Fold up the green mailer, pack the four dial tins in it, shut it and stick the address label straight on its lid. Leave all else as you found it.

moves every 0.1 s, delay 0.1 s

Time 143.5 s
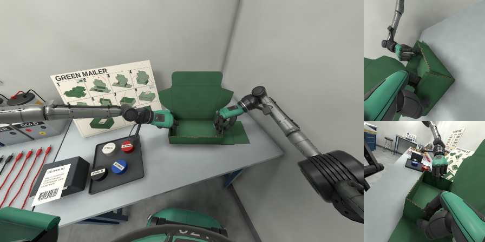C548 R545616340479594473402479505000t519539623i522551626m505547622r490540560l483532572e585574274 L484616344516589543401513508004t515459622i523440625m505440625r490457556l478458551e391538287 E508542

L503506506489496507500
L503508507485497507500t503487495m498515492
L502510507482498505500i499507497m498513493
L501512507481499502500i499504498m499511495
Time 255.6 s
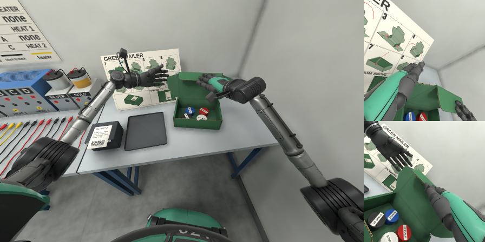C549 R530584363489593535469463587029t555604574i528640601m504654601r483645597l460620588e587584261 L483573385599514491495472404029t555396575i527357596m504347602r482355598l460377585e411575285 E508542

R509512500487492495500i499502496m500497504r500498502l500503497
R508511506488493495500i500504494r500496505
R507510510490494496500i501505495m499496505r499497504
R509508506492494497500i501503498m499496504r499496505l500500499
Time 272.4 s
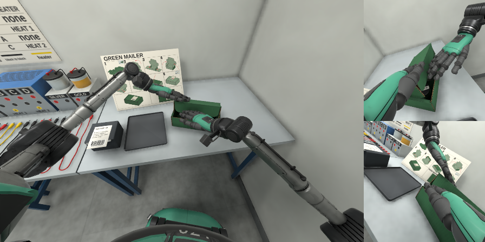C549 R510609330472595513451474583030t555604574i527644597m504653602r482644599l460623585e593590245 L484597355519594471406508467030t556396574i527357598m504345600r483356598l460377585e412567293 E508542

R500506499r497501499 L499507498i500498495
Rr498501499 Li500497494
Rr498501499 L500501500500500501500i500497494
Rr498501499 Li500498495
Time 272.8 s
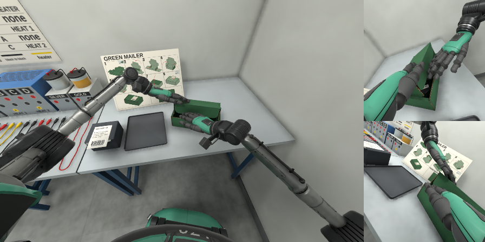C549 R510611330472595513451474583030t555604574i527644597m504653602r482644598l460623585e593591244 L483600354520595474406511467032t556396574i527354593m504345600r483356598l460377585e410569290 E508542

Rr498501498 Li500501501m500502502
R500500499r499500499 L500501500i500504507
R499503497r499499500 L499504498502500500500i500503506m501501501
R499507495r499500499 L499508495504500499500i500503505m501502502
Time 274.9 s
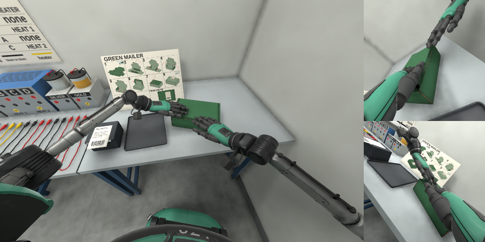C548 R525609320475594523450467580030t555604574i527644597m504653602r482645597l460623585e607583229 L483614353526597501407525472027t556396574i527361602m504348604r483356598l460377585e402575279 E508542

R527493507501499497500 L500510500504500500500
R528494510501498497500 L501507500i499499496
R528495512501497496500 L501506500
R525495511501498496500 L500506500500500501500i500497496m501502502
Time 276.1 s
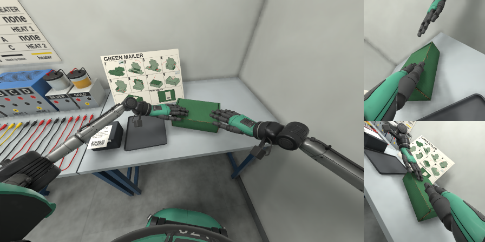C549 R545605326482595525444469577030t555604574i527644597m504653602r483645597l460623585e617569228 L483618353528596508408529473029t556396574i527356596m504347602r483355598l460377585e401577276 E508542

L484469486502495493500m500499499r500500499
L480472482504494491500
L479477480505494490500
R500500500 L486487486503496493500m500499499
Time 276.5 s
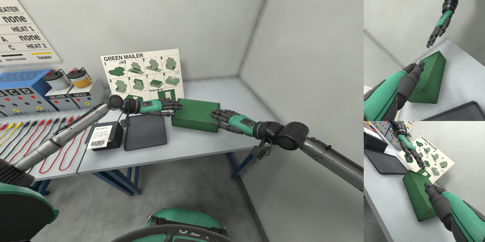C549 R545605326482595525444469577030t555604574i527644597m504653602r483645597l460623585e617569228 L476605347536592515413539469029t556396574i527356596m505348603r483356598l460377585e391572267 E508542

hold
L501500500500500499500
L501500501
hold
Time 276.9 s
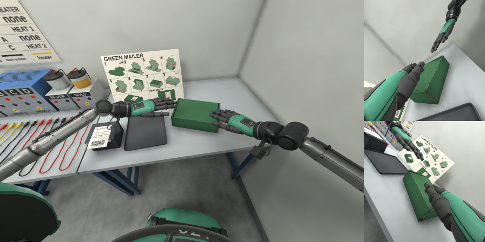C549 R545605326482595525444469577030t555604574i527644597m504653602r483645597l460623585e617569228 L473602344542589519417546467030t556396574i527356596m505347602r483356597l460377585e386570261 E508542

hold
hold
Lt503502501i500502503
Lt519519512i499510511m500507507r500508508l500501501
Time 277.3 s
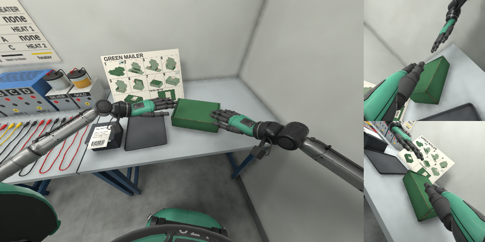C549 R545605326482595525444469577030t555604574i527644597m504653602r483645597l460623585e617569228 L473602344542589519417546467030t556396574i527356596m505347602r483356597l460377585e386570261 E508542

Lt521547530i498521519m501520516r502548523l502517513
Lt500576544i497530522m502537521r506591505l511560515
Lt457591540i498528517m502538516r507592466l517580486
Lt445573522i499518510m501525508r505556447l514562463
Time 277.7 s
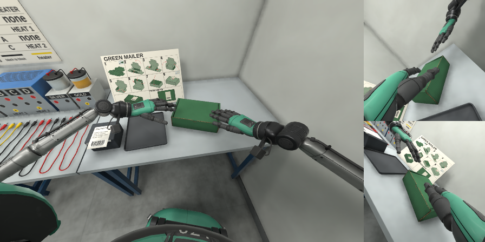C549 R545605326482595525444469577030t555604574i527644597m504653602r483645597l460623585e617569228 L473602344542589519417546467051t576437602i525375614m505366617r485403620l464398600e386570261 E508542

Lt458544505m500513502l510526460
Lt480520497l505503481
Lt490508498i500502501l502500494
L495498495501499498500t493494500i500510501m500506500l501500498e491490493
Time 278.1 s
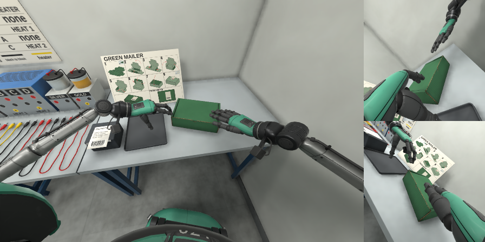C549 R545605326482595525444469577030t555604574i527644597m504653602r483645597l460623585e617569228 L473602344542589519417546467096t522509624i524393624m506393625r490459567l478461562e386570261 E508542

L486494486504496493500t495486501i500515501m500511500e482482478
L480492479506494490500i500514500m500513500r500500499l500500499e481484464
L480492476506493489500t500490500i500511500m500513500e487494457
L480492476506493489500t500496500i500512500m500512500e495504453
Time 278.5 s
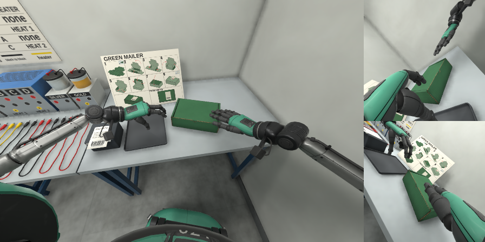C549 R545605326482595525444469577030t555604574i527644597m504653602r483645597l460623585e617569228 L469600339548584525423554466080t515501624i524408625m506404625r490459567l478461560e380564252 E508542

L479492476506493489500i500514500m500512500e504514448
L477491476506492488500t500499498i500512500m500512500
L472492471507490486500t500493499i500505500m500512500
L467493467508488485500t500489500i500505500m500505500
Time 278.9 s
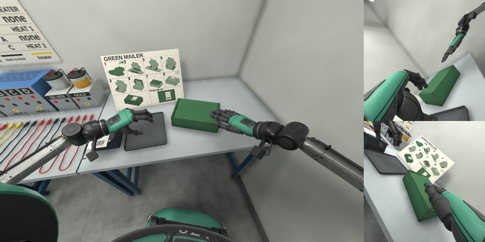C549 R545605326482595525444469577030t555604574i527644597m504653602r483645597l460623585e617569228 L460595329558572538438569464060t515496624i524423625m506418625r490459566l478461560e382570229 E508542

L464497466508485486500t500488500m500505500e552523429
L464502469508483487500t500493500i499500500m500500501e555515440
L464508474507482489500i500502500m500504500
L463512477505481491500t500499500i500501500m500502500
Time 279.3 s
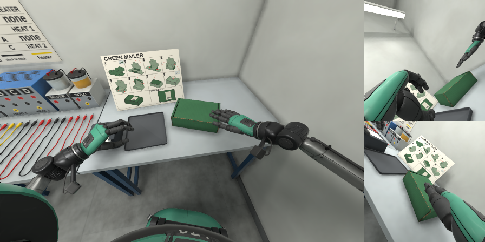C549 R545604326482595525444469577030t555604574i527644597m504653602r483645597l460623585e617569228 L445592317561554559462584463042t515484624i524427625m506426625r490459566l478461560e402580200 E508542

L463515480504480492500t500496500
L464517482503479493500t500495500i500501500m500502500
L464518483503478493500t500499500i500500501m501500500e546504486
L464519483503478494500t500499500i500501500m500501500e535500490
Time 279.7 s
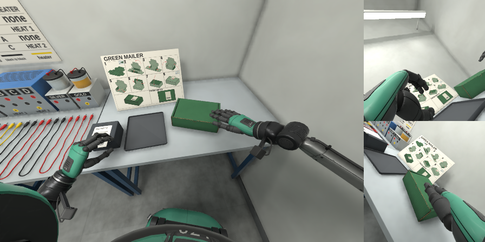C549 R545604326482595525444469577030t555604574i527644597m504653602r483645597l460623585e617569228 L429597309546542578484590460037t515480624i524428625m506428625r490459566l478461560e425583187 E508542

L464519483503478494500t500499500i500499500m500499500e524496491
L468516485502481495500e515495493
L482510492501489497500i500499500e508498497
hold
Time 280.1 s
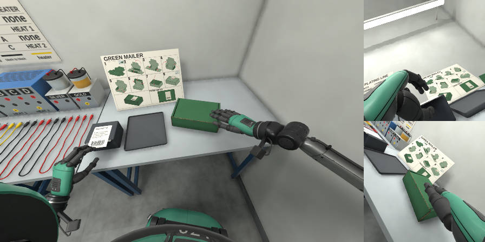C549 R545604326482595525444469577030t555604574i527644597m504653602r483645597l460623585e617569228 L413604303523536591504593462036t515479624i524428625m506428625r490459566l478461560e436582183 E508542

L500500500
hold
hold
L501500516t500499500i500501500m500501500
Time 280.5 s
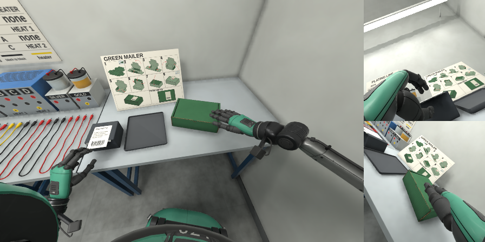C549 R545605326482595525444469577030t555604574i527644597m504653602r483645597l460623585e617569228 L411605302520535591506593463036t515479624i524427625m506428625r490459566l478461560e437582183 E508542

L502501531t500495500i500505500m500505500
L502502530
L501501520t499495500i500505500m500505500e501512514
L501500509t499496500i500505500m500505500e504507508
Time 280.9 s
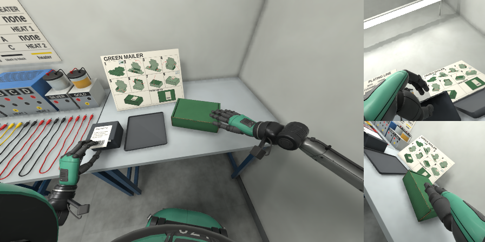C549 R545605326482595525444469577030t555604574i527644597m504653602r483645597l460623585e617569228 L412606312520535591506593463028t516475624i524432625m506432625r490459566l478461560e435587188 E508542

L500500502t500496500i500505500m500505500
Lt500496500i500505500m500505500
Lt500496500i500505500m500505500
Lt500496500i500505500m500505500
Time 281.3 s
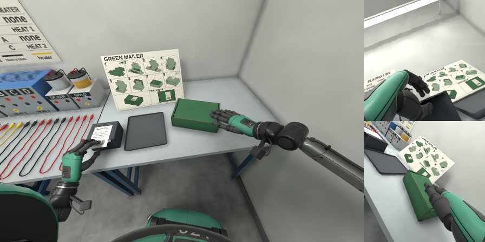C549 R545605326482595525444469577030t555604574i527644597m504653602r483645597l460623585e617569228 L412606314520535591506593463017t515470624i524438626m506438625r490459566l478461560e436589191 E508542

L500499500t500496500i500505500m500505500
Lt500496500i500506500m500505500
Lt500496500i500506500m500505500
Lt500495500i500506500m500506500
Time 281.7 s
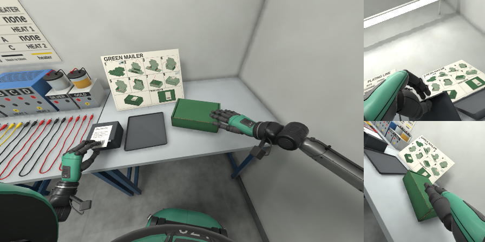C549 R545605326482595525444469577030t555604574i527644597m504653602r483645597l460623585e617569228 L412606314520535591506593463006t515465624i524444626m506444626r490459566l478461560e436589191 E508542

Lt500495500i500505500m500501500
Lt500495500m500500499
Lt500499499m500503498
Lt500494498i499504498m499507498r500500499l501500499
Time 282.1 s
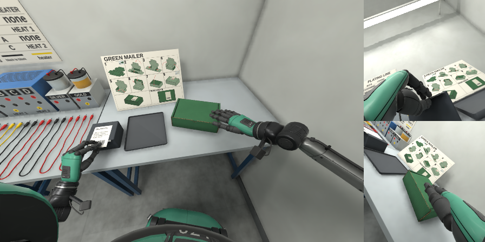C549 R545605326482595525444469577030t555604574i527644597m504653602r483645597l460623585e617569228 L412606314520535591506593463001t515462625i524448626m507444626r490459566l478461560e436589191 E508542

Lt501490496i498507497m499509497r500500497l501500497
Lt501487496i498507497
Lt502486495r500500497
L500500500t502487495r500500497l501500497
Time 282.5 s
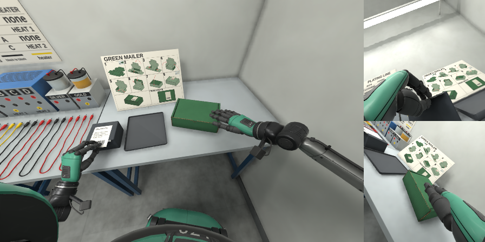C549 R545605326482595525444469577030t555604574i527644597m504653602r483645597l460623585e617569228 L412606314520535591506593463000t515461624i524449625m506446626r490460563l479461557e435589191 E508542

L501491497
L503481494r500500497e498490488
L507469490501500500500t502489496r500500497l500500498e495482481
L513461489502500500500l500500498e495478479
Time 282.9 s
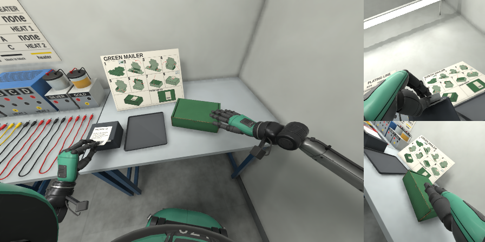C549 R545605326482595525444469577030t555604574i527644597m504653602r483645597l460623585e617569228 L413600312520535591506593463000t515459623i524449625m506448625r490460560l480461554e435587188 E508542

L524462500502502500500e499487488
L535470515502504500500i498507497r500499498l500499498e504503501
L544483530502507500500e500518518
R501500503 L549494541501508500500e489525529
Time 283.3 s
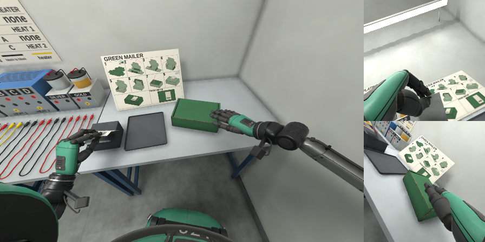C549 R545604326482595525444469577030t555604574i527644597m504653602r483645597l460623585e617569228 L425586315524533591505594465000t515460623i524450625m506448626r491459558l479460552e435582184 E508542

R508500512499496499500 L551499545501509500500r499499499l500499499e482527537
R515500523498493498500 L551500545500509501500e481526543
R519499529497492497500 L552500545500509501500e483524548
R519499530497492497500 L552501546501509500500r500498499l500499500e486522553
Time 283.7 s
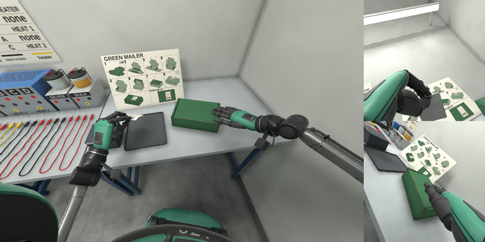C549 R549605333483596522439472574030t555604574i527644597m504653602r483645597l460623585e617569232 L448585334535532588500594466000t515460623i524450625m506448626r490458556l478459551e429594199 E508542

R519499529498492498500 L552501546501509500500e491520557
R519499528498492498500 L552500544500510501500e500517558
R519500528498492498500 L552500541500509501500e507513555
R519499529498492497500 L553500536500507500500
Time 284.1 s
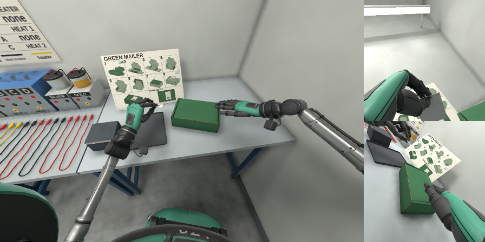C549 R558604345484597516429478567030t555604574i527644597m504653602r483645597l460623585e613570243 L470585353547531583496594467000t515460623i524450625m506448626r490457556l478458551e427602222 E508542

R520499529497492497500 L554501525499505500500
R518499527498492498500 L554501513498504501500
R511499516499495498500 L553502503
L552502497498501501500
